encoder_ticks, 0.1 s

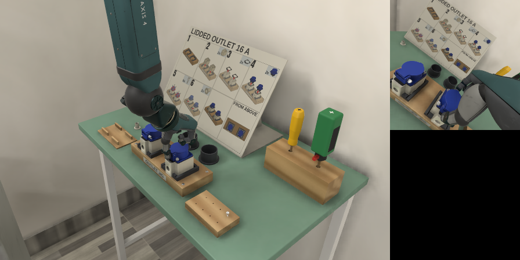R joints 66 62 113 -33 13, 284 -455 94, 14 3 -99, 22 -97 0, 32, tips 15 13 124, 15 77 126, 6 44 68. Torso joints 838. Base. Camera -371 -174 608, 75 -38 -54, -44 -90 1
2803,2753,3332,1677,2201,32,15,13,124,15,77,126,6,44,68,838,0,0,2048

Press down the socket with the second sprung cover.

2804,2753,3331,1677,2200,17,15,18,124,15,73,125,6,44,69,838,0,0,2048
